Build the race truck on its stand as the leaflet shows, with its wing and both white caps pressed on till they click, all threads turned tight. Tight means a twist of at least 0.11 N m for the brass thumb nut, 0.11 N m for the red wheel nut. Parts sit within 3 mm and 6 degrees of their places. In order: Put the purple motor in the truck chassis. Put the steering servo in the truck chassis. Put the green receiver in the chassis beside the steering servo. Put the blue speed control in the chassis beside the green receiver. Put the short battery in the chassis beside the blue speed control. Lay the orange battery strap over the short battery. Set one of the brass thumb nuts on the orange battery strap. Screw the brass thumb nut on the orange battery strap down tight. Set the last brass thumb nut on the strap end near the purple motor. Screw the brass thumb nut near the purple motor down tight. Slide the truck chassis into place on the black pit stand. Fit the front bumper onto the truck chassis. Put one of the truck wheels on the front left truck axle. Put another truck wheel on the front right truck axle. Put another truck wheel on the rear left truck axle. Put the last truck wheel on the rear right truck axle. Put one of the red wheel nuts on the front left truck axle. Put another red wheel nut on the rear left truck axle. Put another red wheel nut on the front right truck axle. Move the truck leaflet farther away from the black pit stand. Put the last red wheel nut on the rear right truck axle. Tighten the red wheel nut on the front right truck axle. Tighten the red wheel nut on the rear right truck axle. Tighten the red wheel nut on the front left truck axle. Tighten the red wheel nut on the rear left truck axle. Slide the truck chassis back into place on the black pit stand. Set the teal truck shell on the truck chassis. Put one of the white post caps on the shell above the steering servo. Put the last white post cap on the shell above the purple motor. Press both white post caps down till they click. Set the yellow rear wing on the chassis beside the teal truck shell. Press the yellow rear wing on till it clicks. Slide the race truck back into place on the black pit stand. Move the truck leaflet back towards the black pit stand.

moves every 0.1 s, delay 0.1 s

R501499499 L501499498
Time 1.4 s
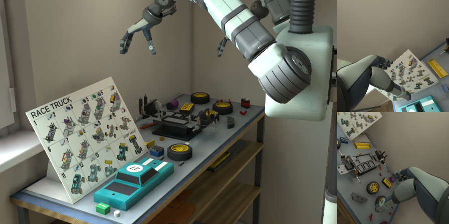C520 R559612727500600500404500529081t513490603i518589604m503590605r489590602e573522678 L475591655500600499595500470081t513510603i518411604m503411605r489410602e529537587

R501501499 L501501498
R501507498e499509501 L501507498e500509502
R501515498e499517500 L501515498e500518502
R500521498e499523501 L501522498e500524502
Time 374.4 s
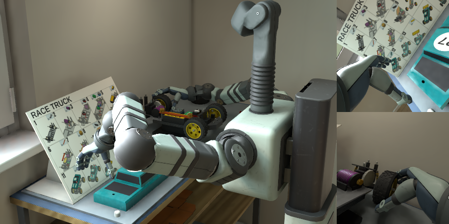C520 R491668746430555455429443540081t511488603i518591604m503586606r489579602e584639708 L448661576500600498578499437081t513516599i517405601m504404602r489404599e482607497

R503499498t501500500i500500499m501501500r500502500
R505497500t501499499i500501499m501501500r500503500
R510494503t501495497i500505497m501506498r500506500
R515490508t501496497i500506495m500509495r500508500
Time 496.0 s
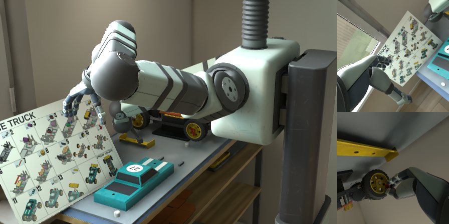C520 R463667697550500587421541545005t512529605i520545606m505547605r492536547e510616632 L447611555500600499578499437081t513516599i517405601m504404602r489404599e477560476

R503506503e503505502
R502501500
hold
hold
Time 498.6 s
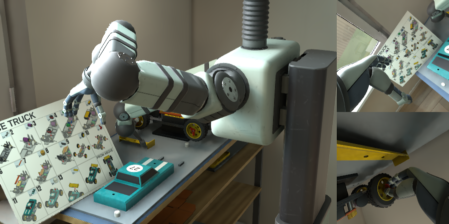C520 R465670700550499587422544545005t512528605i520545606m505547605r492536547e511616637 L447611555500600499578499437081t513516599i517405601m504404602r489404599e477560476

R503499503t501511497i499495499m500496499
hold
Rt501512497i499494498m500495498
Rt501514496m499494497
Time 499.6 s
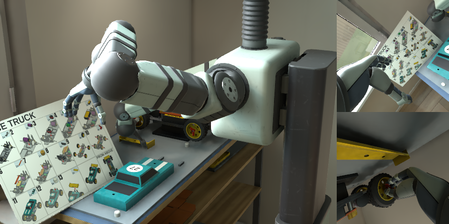C520 R465670701549499587422544545007t512527605i521545606m506548606r492536547e511615637 L447611555500600499578499437081t513516599i517405601m504404602r489404599e477560476

R503498498t500499500m500501500
R501498494t500496500i499502500m500502500
R496499486t500494500i500508499m500506499r500499502e499504487
R491499479t501496500i500512499m500507499r500499504e498504483
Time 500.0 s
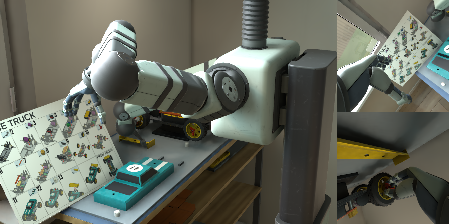C520 R465670700550499587422544545013t512525605i521549607m506551606r492536547e511616636 L447611555500600499578499437081t513516599i517405601m504404602r489404599e477560476

R488499476t501499499i499508498m500505499r500500505e497503482
R490499479i499502499m500501500r500499505e498502486
R495500488i500498500r500499504e499502492
Rt500501500r500499503e500501497
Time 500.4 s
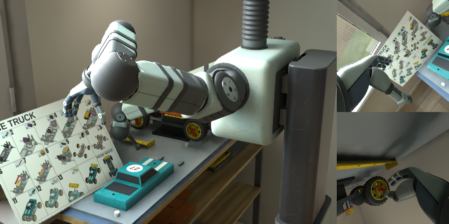C520 R460670690550499587422544545021t512523604i520557605m506556605r492535553e510616630 L447611555500600499578499437081t513516599i517405601m504404602r489404599e477560476

R502499500
Rr500500501
hold
hold
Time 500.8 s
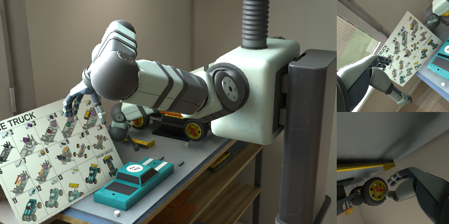C520 R460670690550499587422544545020t512524604i520556605m506556605r492534555e510616630 L447611555500600499578499437081t513516599i517405601m504404602r489404599e477560476

Lm500501500
Lt500499501i499502501m500514501r500507502
Lt500497503i497504502m500540493r500534500
Lt500495503i496505502m501551474r501557479
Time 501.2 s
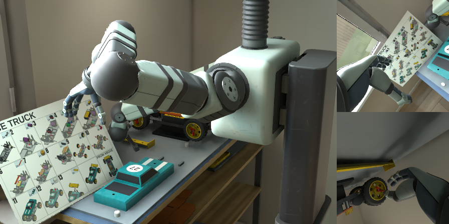C520 R460670690550499587422544545019t512524604i520556605m506556605r492534555e510616630 L447611555500600499578499437081t513516600i517406601m504414603r489409600e477560476

Li497504502m502540463r502549461
Lt500497501m502519470r501525460
Lr501506477
Lm500501495
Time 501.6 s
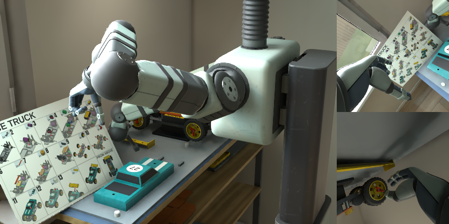C520 R460670690550499587422544545019t512524604i520556605m506556605r492534555e510616630 L447611555500600499578499437062t513511603i513410604m505463566r491466561e477560476

Lr500500497
R500491505498500502500e500493512 Lm500500499
R493475514495500506500e498479528 Lr500500499
R492471517494500507500
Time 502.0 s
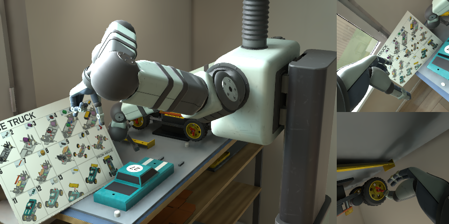C520 R459667691550502587421543544019t512524604i520556605m506556605r492534555e510612635 L447611555500600499578499437061t513511603i513411604m505463563r491466556e477560476

R497483510
R501495502
hold
hold
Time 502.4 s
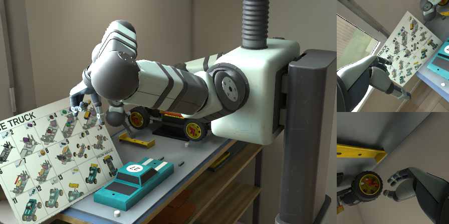C520 R457662695549508587419541542019t512524604i520556605m506556605r492534555e509609639 L447611555500600499578499437061t513511603i513411604m505463563r491466556e477560476

hold
hold
R503500501
hold
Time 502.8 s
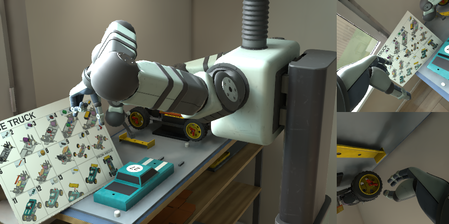C520 R457662695549508587419541542019t512524604i520556605m506556605r492534555e509609639 L447611555500600499578499437061t513511603i513411604m505463563r491466556e477560476

R502500500
hold
hold
hold
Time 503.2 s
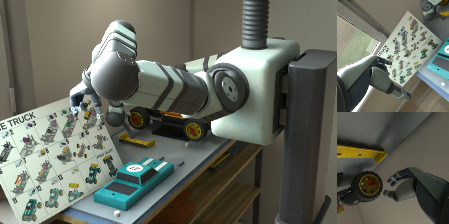C520 R457662695549508587419541542019t512524604i520556605m506556605r492534555e509609639 L447611555500600499578499437061t513511603i513411604m505463563r491466556e477560476

Rt512505500i500509501m500504502r500499502
Rt532519493i502530499m500518504r500499513
Rt541535481i502550487m499545499r497521540
Rt530545468i501549479m498563482r494564539
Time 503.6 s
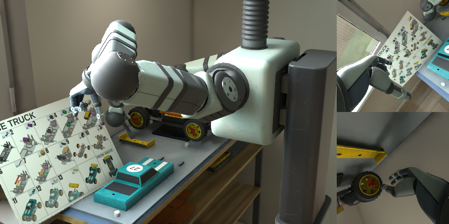C520 R457662695549508587419541542029t544540599i522586604m506577610r491534574e509609639 L447611555500600499578499437061t513511603i513411604m505463563r491466556e477560476

Rt503547463m498550478r494582513
Rt493531475m499526482r497562489
Rt494513489i500506494m500505495
Rt498500501i497494505m499494505r500508493
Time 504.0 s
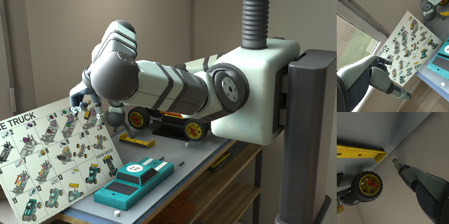C520 R457662695549508587419541542024t552585563i522617585m504625590r486616588e509609639 L447611555500600499578499437061t513511603i513411604m505463563r491466556e477560476

Rt497488509i492469520m499465516r500486508
Rt489477511i493440522m500427503r503442510
Rt480467506i496438512m502425471r506421482
Rt472464495i500455500m502453457r505440461
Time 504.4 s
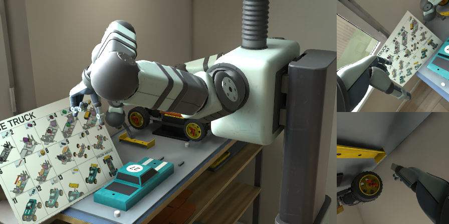C520 R457662695549508587419541542000t540564575i514563608m504552593r488558595e509609639 L447611555500600499578499437061t513511603i513411604m505463563r491466556e477560476

Rt480475494r503476462
Rt488487496i500491498
Rt495495499i500497499m500499497r500500493
R502498502499500501500t497497499i500497499 L503498502t500493502i500502501
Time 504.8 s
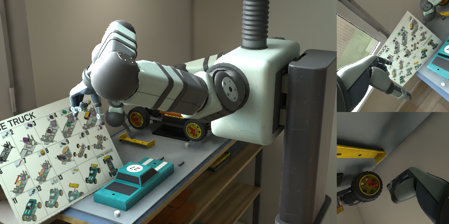C520 R457662695549508587419541542000t519539569i514543605m505537563r491534557e509609639 L447611555500600499578499437061t513511603i513411604m505463563r491466556e477560476

R497490508496500503500i500498499 L508492509502499497500t499489502i499505502
R492481516493500507500t499499499i500501500 L514484518504497494500t499487501i499508501
R492475521490501510500i500501501 L520478528506495491500t500488500i500510501
R497475523487501513500 L526477534507494488500t500490500i500509500
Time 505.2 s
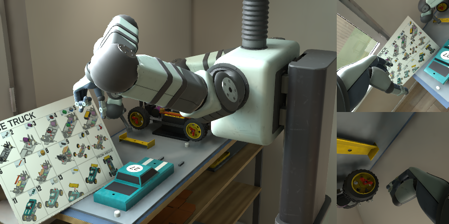C520 R453656700549520585416538539000t518537568i515539604m505537563r491534556e510603645 L452606562508600504580496440043t512497605i513420607m505463563r491466556e477554480

R503480520486500514500 L528481537508494486500t500496500i500507499
R509486515486500514500 L528486537509493485500t500495500i500506499
R513490511486500513500 L528490536510493485500t500495500i500501500
R516492509486500513500 L527493535510493485500t501479497i501516499m500500498r500500498
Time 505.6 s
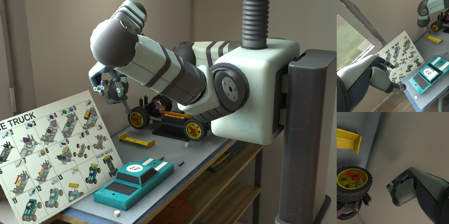C520 R455650707542545579410528533000t518537567i515540604m505537563r491534556e518593662 L464599578527595518584486447032t512490605i513428605m505463563r491466556e476546489

R518494507486500514500e535492539 L526496534510493485500t500501500i500502500m500501500r501500500
R518495507486500514500e537497535 L526497534509493485500t500496499i500508499m500501500e488499520
R519495507486500513500e538499531 L526497534509493485500t500509501i500495500m500500501r500500501e488500521
R519496507486500513500 L525498534510493485500i500497500
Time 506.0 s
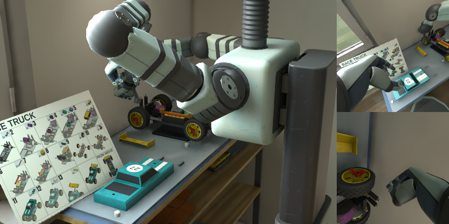C520 R462649710531567567405516528000t518537567i515540604m505537563r491534556e534591678 L475598593543584534585475453022t513484604i513436605m505464562r492467555e472544497

R520497506486500514500 L525499534510493485500
R521498505486500514500 L526501533509493485500
R522499504486500513500 L526503533509493485500
R522499504486500513500 L526505533510493484500
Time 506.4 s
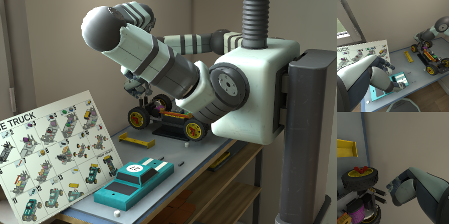C520 R469648712516584552404503526000t518537567i515540604m505537563r491534556e552591687 L485598608556567549583463458029t513489605i513432605m505464563r492466555e468544507

R522500504486500514500 L525507532510493484500
R523500503486501514500 L524509531510493485500
R524500502486500513500 L524511530510493486500
R526501502486500513500 L524512529509493485500e487517534
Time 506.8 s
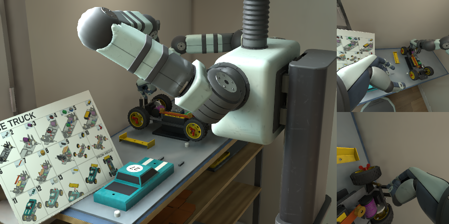C520 R478649713499594533404490527000t518537567i515540604m505537563r491534556e571592692 L496601622563546563577451459029t513489605i513432605m505464563r492466555e463547519

R532504500486500514500 L524512529509493485500e487521536
R539505498487500514500 L524512530510493485500
R546508493489500512500 L525514530510493485500
R549510489491500509500 L525518530509493485500
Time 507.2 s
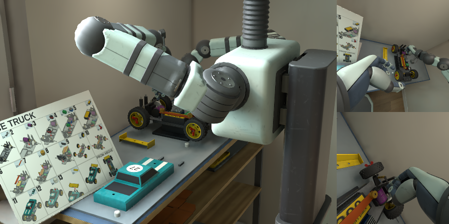C520 R493651713481597516408477530000t518537567i515540604m505537563r491534556e593592690 L506605636563523574569440459029t513489605i513432605m505464563r492466555e459556535

R543510488493500506500 L524526529509493486500
R534508490495500504500 L521534528508494488500
R518505494 L517542523506495491500
L514547519505497493500
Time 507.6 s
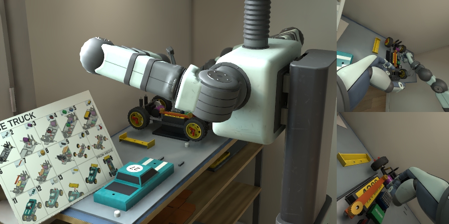C520 R507655709475596509409474532000t518537567i515540604m505537563r491534556e606590686 L514616647560505580562433458029t513489605i513432605m505464563r492466555e458569549

L512550514503498495500
L510551510502498497500
L510551509502499498500
L510551510502499498500
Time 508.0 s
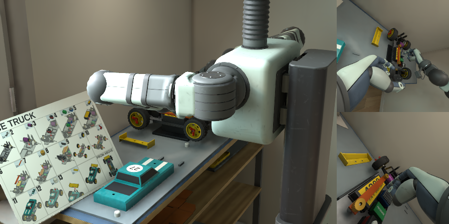C520 R507655709475597509409474532000t518537567i515540604m505537563r491534556e607589686 L519639654557498582558431458029t513489605i513432605m505464563r492466555e461596559

L509550510502499498500
L508549509502499498500
L507542508501499498500
L506533506501499498500
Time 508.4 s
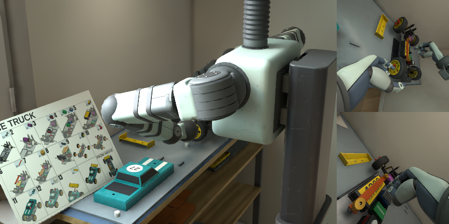C520 R507655709475597509409474532000t518537567i515540604m505537563r491534556e607589686 L522660659556495583557430457029t513489605i513432605m505464563r492466555e468613564

L503518503
R501499498 L501506499
hold
hold
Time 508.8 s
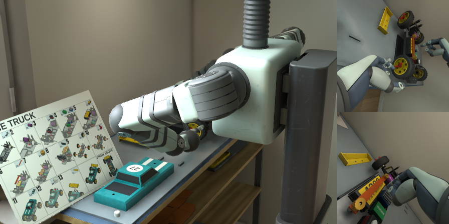C520 R507655709475597509409474532000t518537567i515540604m505537563r491534556e607589686 L523664660555493583556430457029t513489605i513432605m505464563r492466555e471616565

L500499499
hold
R500499498
R498499498
hold
R499498498
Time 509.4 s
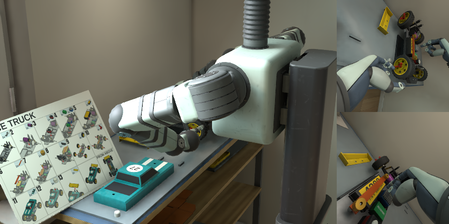C520 R507655709475597509409474532000t518537567i515540604m505537563r491534556e607589686 L523664660555493583556430457029t513489605i513432605m505464563r492466555e471616565

hold
hold
R501509499500500501500 L504499505
R502518499 L507499511
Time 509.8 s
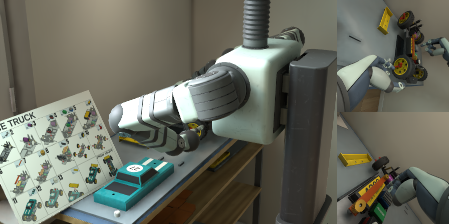C520 R506655709475596509409474532000t518537567i515540604m505537563r491534556e606590686 L523664660555494583556430457029t513489605i513432605m505464563r492466555e471616566

R502520499 L509499513
R501515500 L507500510
R500513499 L504503505
R500511498 L499506502
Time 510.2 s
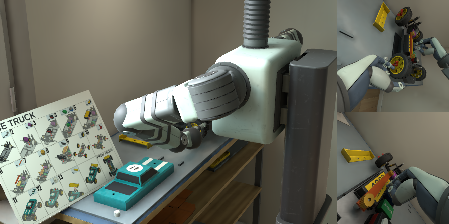C520 R507663709474596508409473532000t518537567i515540604m505537563r491534556e605591687 L526665665555494583556430457029t513489605i513432605m505464563r492466555e475617569

R502510497500499499500i500499500 L496508501
L493507503
Ri500501500 L491505505i499497500
Ri500502501 L490502506i499496500
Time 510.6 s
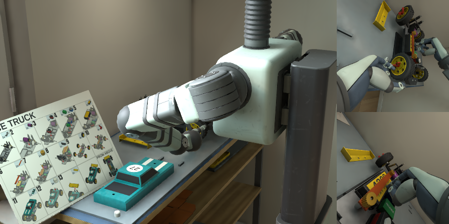C520 R507663709473596509410471532000t518537567i515539604m505537563r491534556e604592687 L525667666555493583556430457027t513489605i513435605m505464563r492466555e475619569

L491497505i500495500
Ri499502501 L492494504i500495500
Ri499503501 L493492503e496497498
L495490503
